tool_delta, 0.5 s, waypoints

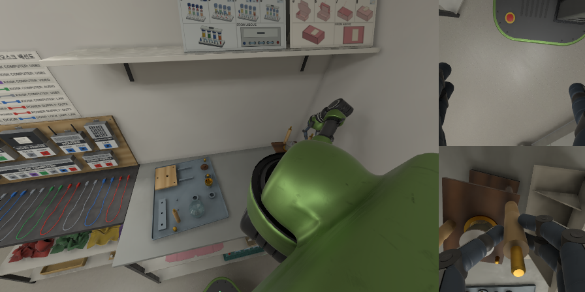R 528 540 677, 0 100 -5, 39 -4 -92, 12, tips 0 -15 145, 12 15 146, -12 13 146. L -184 874 -217, -9 99 8, 72 13 -68, 126, tips 0 75 145, 12 -74 147, -12 -74 147. Base. Head -47 41. Camera 1616, 0 65 76, 100 0 0

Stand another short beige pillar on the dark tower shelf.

R500500510500500500488t500508497i500490496m500496499 L500500500500500500500 B500500500
